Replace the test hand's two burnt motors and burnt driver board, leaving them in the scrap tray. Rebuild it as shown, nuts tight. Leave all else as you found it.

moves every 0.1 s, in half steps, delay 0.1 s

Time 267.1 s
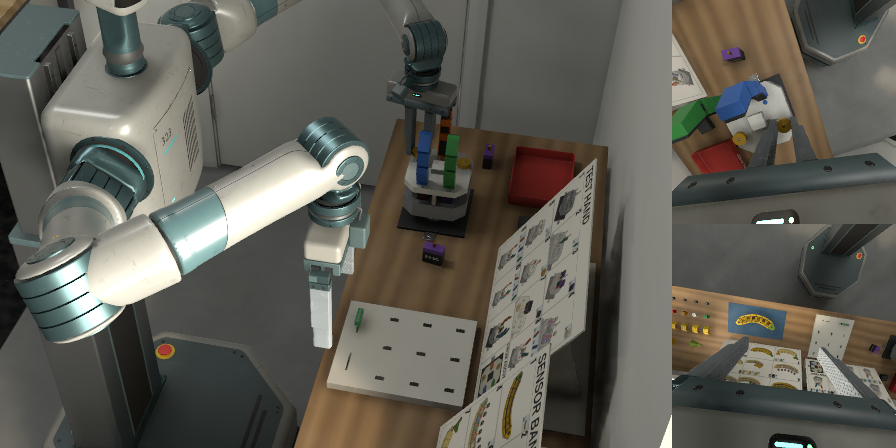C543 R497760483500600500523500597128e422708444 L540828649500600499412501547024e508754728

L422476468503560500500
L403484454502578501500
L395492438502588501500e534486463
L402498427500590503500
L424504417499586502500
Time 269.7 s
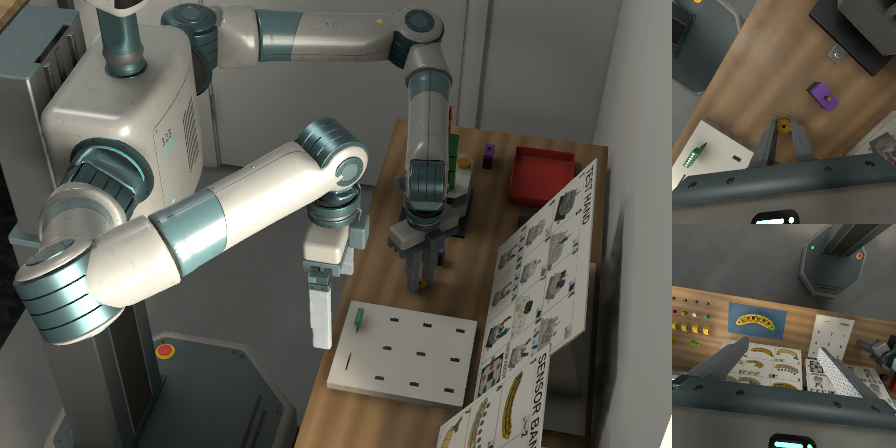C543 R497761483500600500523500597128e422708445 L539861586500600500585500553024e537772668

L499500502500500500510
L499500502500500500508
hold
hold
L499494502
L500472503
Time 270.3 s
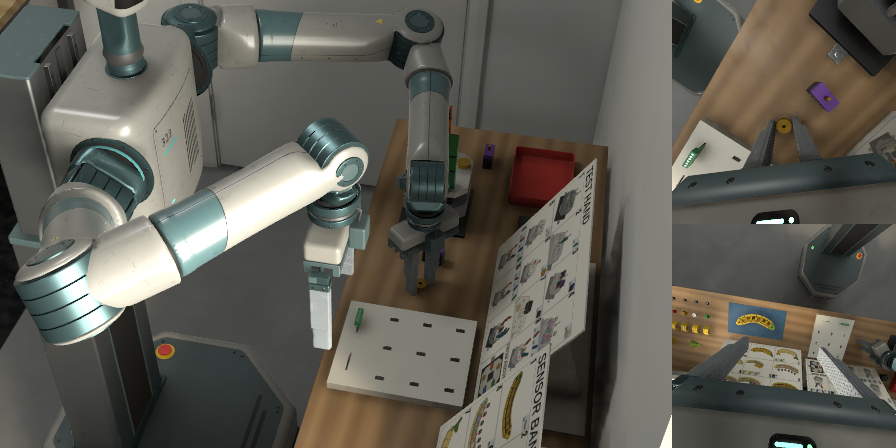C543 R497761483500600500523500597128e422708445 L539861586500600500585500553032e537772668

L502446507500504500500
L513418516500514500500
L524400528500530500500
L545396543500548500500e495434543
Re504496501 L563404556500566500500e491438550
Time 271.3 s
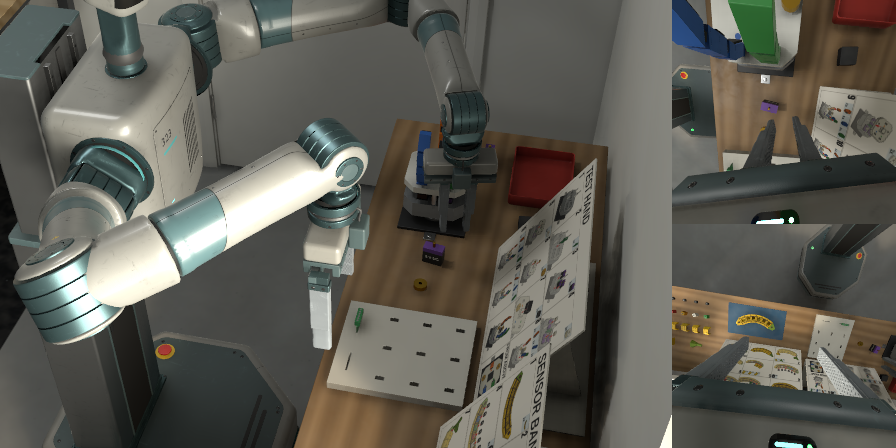C543 R497761483500600500523500597128e422708445 L559832602500600500599500485032e534755685

L571472608501604498500e477492564
L547480618501604498500e471494575
L525486626501604498500e462498588
L495494627501602498500e453506599
L473500621501600498500e449506598
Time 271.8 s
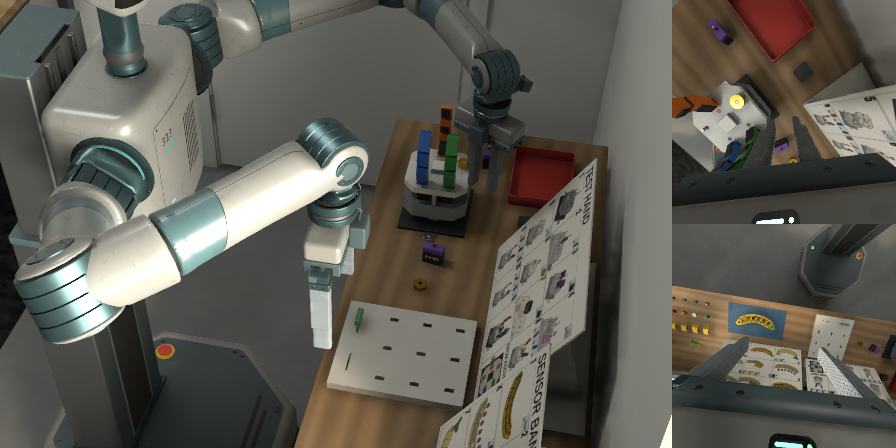C543 R497761483500600500523500597128e422708445 L570827626500600500562500422032e527754702

L463510600500584500500
L465516575500564500500
L475526545500540500500
L486532522
L494526508
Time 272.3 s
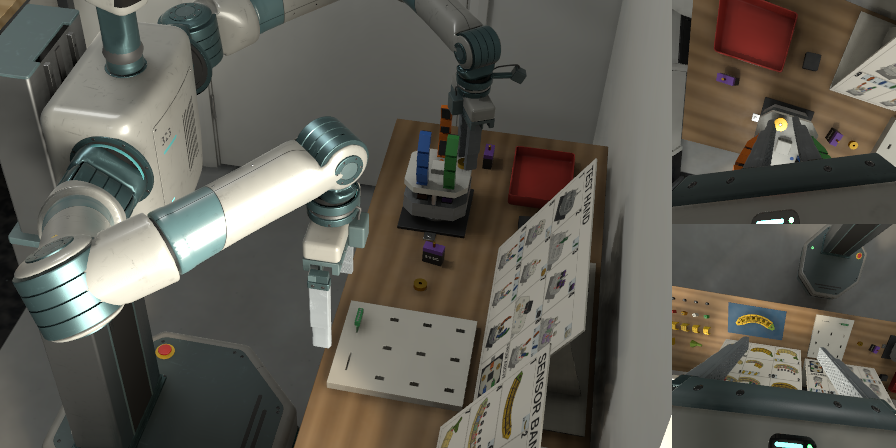C543 R497760483500600500523500597128e422708445 L564830643500600499516499401032e519756716

hold
hold
hold
hold
L498498499500500500468
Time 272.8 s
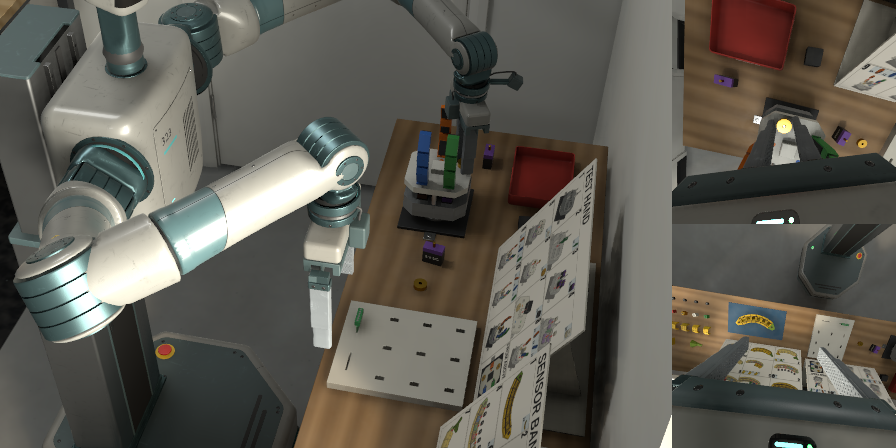C543 R497760483500600500523500597128e422708445 L564833644500600500515500401032e518757716

hold
hold
hold
L497498500500492500500
L497498500500474500500
L497498500500442500500
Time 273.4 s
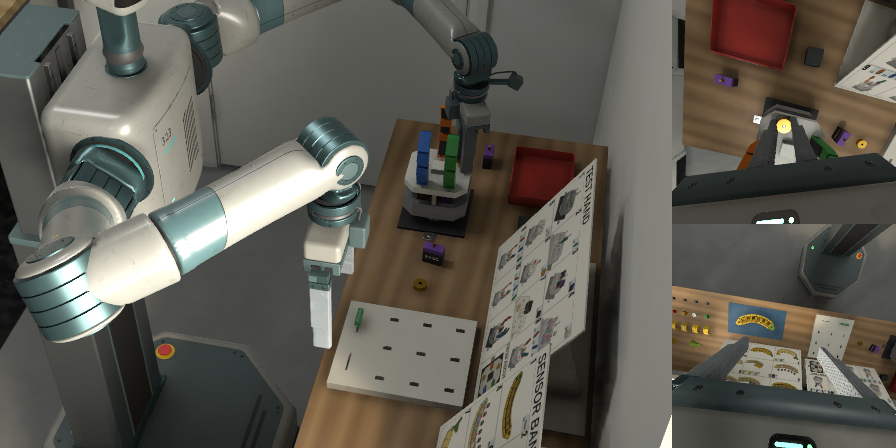C543 R497760483500600500523500597128e422708445 L564833644500600500519500402024e519757716

L497498500500406500500e503498497
Re506502500 L497498500500378500500
L498498499500364500500e503496497
L498498499500360500500
L498498499500358500500e502496494
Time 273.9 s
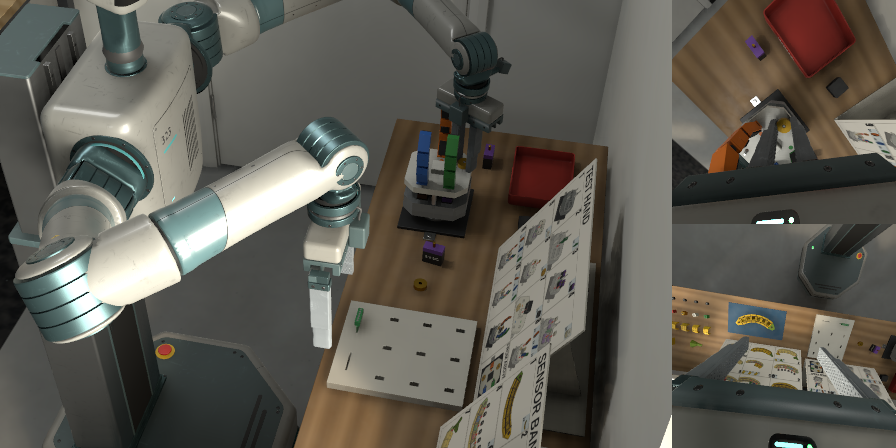C543 R497760483500600500523500597128e422708444 L564833644500600500585500448024e519757715

L498498499500358500500
L498498499500356500500
L498498499498356499500e501498498
L498498499498356499500
L500498500498356499500
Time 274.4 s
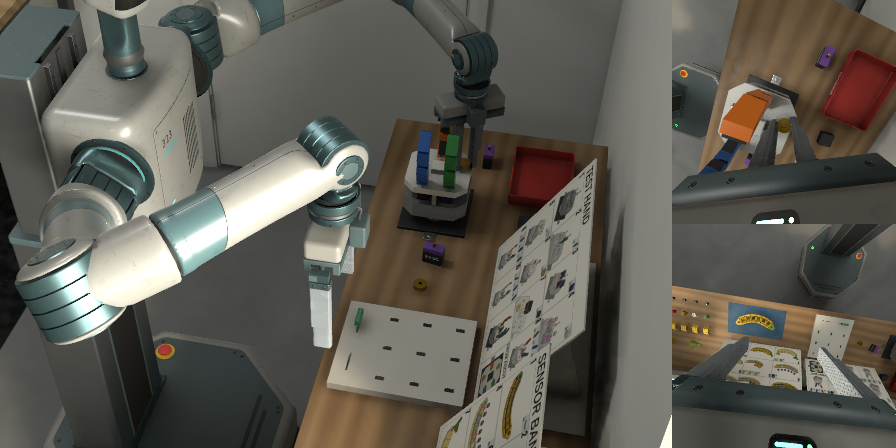C543 R497760483500600500523500597128e422708445 L564833644500600500588500547024e519757715

L500498500498356499500e500496500
L500498500498358499500
L500498500498358499500
L500498500498358499500
L500498500498356499500e500500500
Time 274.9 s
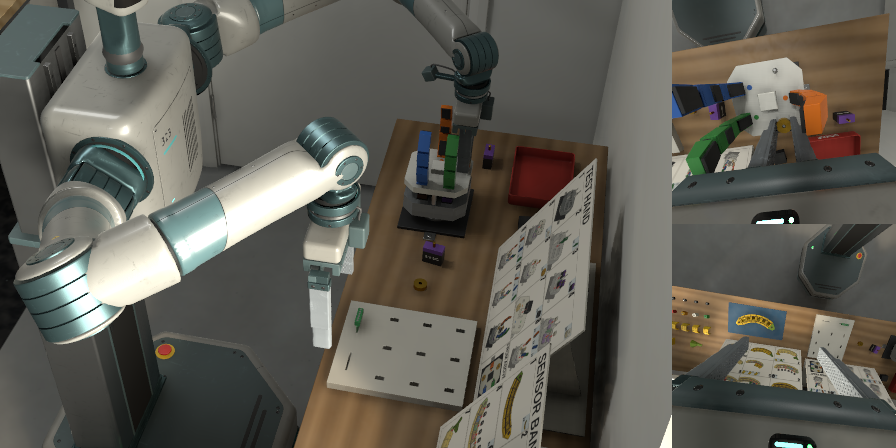C543 R497760483500600500523500597128e422708444 L564833644500600500505500600024e519757715

L500498500498356499500
L500498500498356499500
L500498500498356499500e500500500
L500498500498356499500
L500498500501362498500
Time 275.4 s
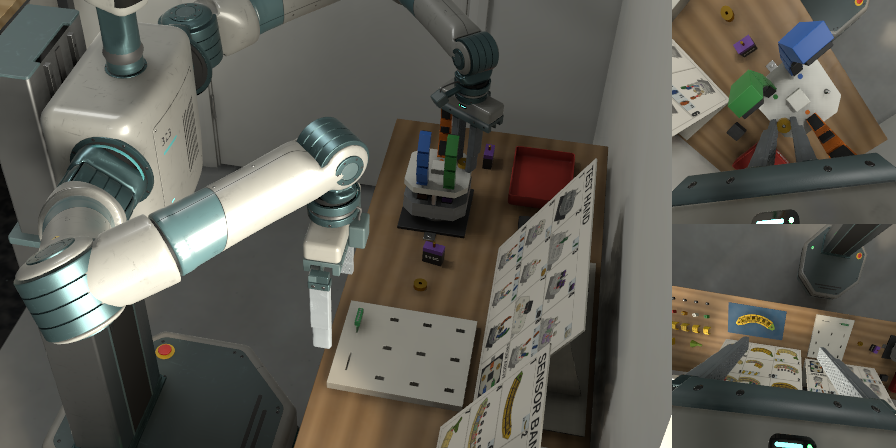C543 R497760483500600500523500597128e422708444 L564833643499600500416500554024e519756715

L500498500501374498500e501498498
L500498500501404498500
L499498502500442500500
hold
hold
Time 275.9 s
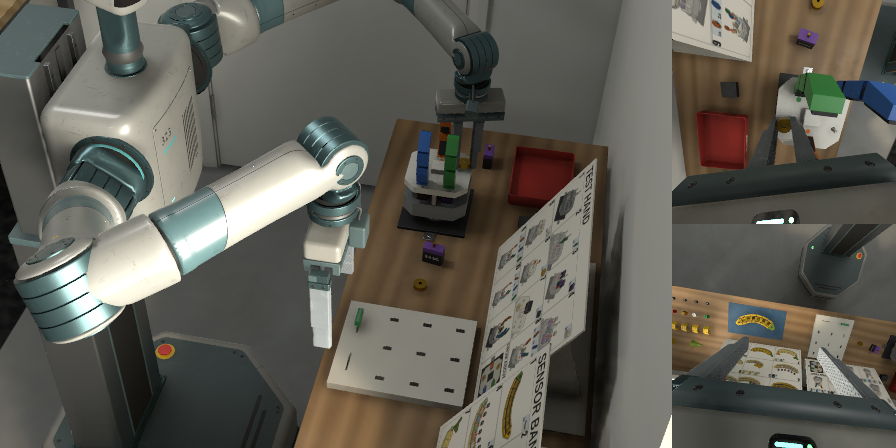C543 R497760483500600500523500597128e422708444 L564833643500600500400500494024e519756715

hold
hold
L500498500500512500510
L500498500500528500508
L497498500500566500500
L497498500500602500500e500498500
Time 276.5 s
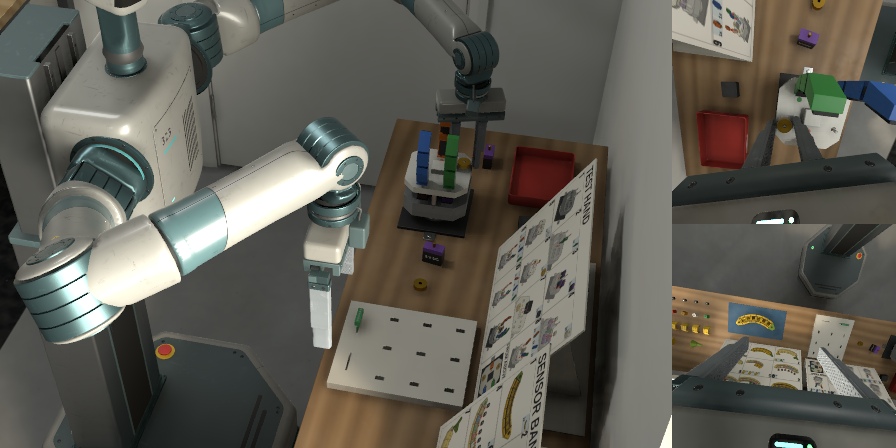C543 R497760483500600500523500597128e422708444 L564833643499600500400500503032e519757715

L497498500498628499500
L497498500498638499500
L497498500501642498500e501502498
L499498502501644498500
L499498502501644498500e503500497
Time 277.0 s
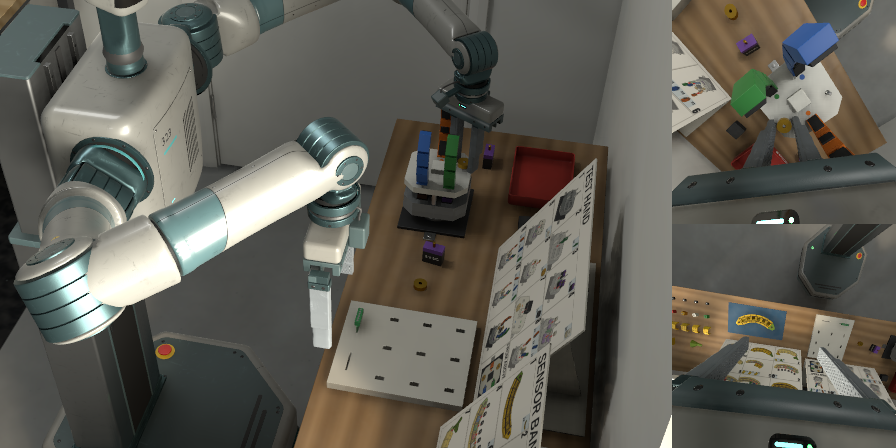C543 R497760483500600500523500597128e422708444 L564833643500600500442500582032e519757715

L499498502500644500500
L497498500500642500500
Re503500503 L497498500502642501500e505498494
L497498500501644498500
L500498500501644498500
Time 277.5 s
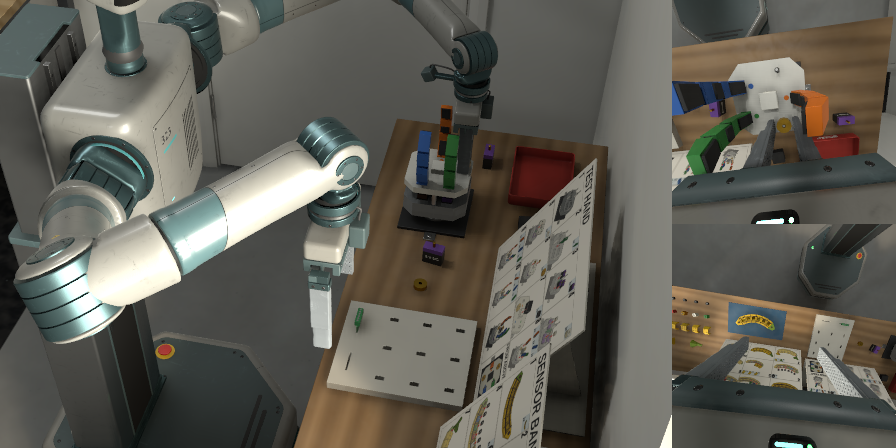C543 R497761483500600500523500597128e422708444 L564833643500600500541500591032e519757715

L499498502500644500500e503502497
L499498502500642500500
L497498500500642500500
Re503500503 L497500500501642498500e504500495
L497500500501644498500
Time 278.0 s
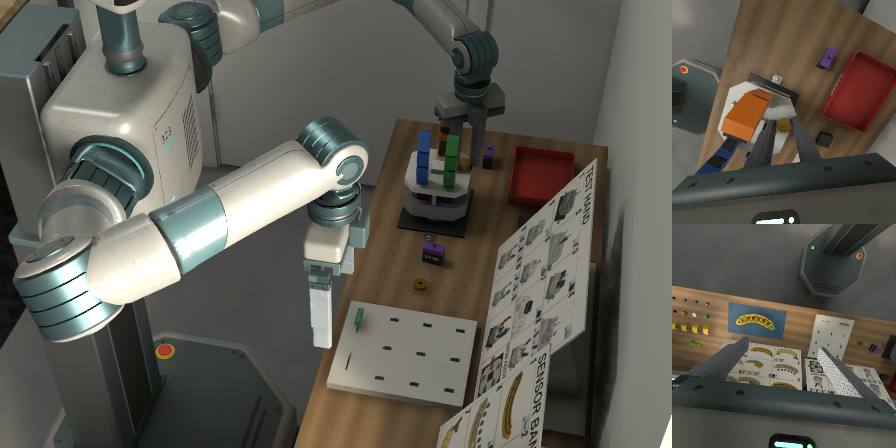C543 R497760483500600500523500597128e422707444 L564833643500600500599500510032e519757716

L500498500500644500500
L500496500500644500500e501500498
L499498502500644500500
L497498500500644500500
Re503500503 L497498500500642500500e503500497
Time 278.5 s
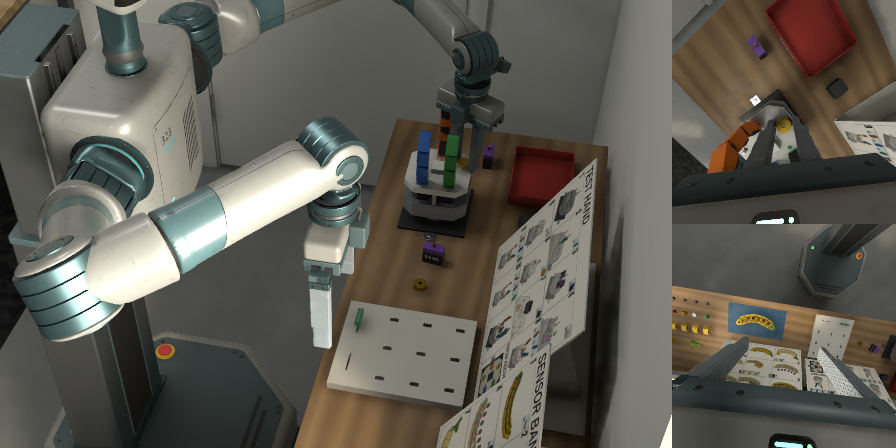C543 R497760483500600500523500597128e422707445 L564833643500600500559500419032e519757715

Re507508501 L497498500500642500500
L499498502500642500500
L499498502500642500500e500498500
L500498500498632499500
L499498502498594499500
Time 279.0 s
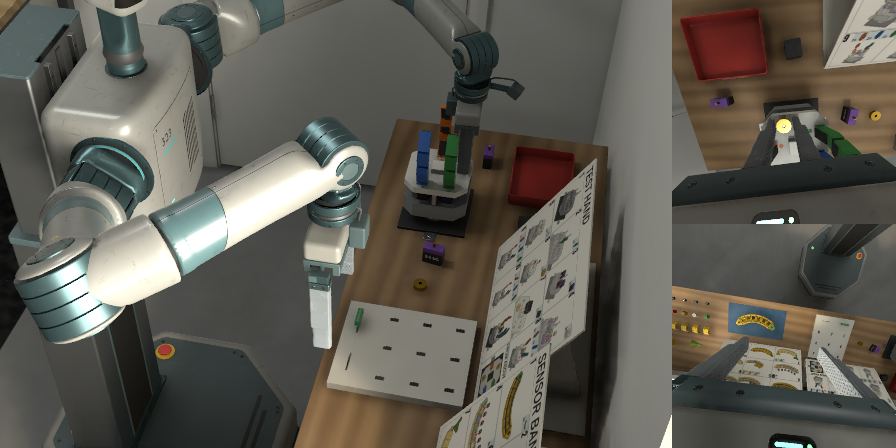C543 R497760483500600500523500597128e422708444 L564833644500600500461500408032e519757715

L497498500500552500500
hold
hold
hold
hold
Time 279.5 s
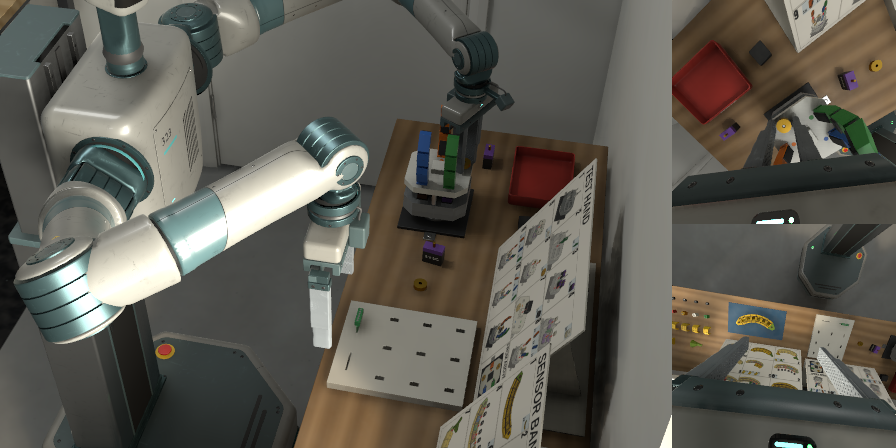C543 R497761483500600500523500597128e422708444 L564833643500600500434500425032e519757715

L499498502498488499468
L499498502498470499500
L499498502500434500500
L499498502500398500500e503500497
L498498499500372500500
